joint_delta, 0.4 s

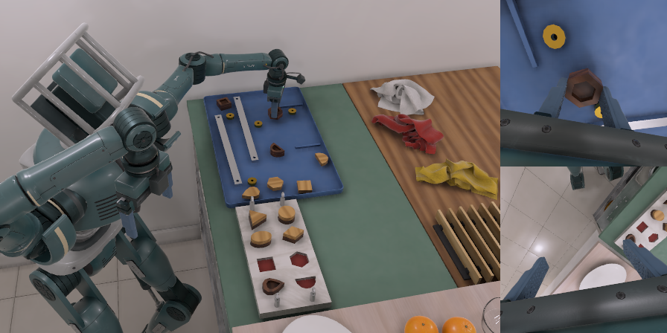R joints 156 32 -111 95 -35 103 -121, 325 -136 443, 0 0 -100, 0 100 0, 110. L joints 106 105 -111 59 -91 83 -30, 185 760 52, 0 0 -100, 27 -96 0, 47. Torso joints 386. Base. Camera 837 -689 1239, -34 65 -68, 88 47 0

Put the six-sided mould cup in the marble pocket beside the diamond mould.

R500499500498500501499500 L509527620694443632647490 B500500500
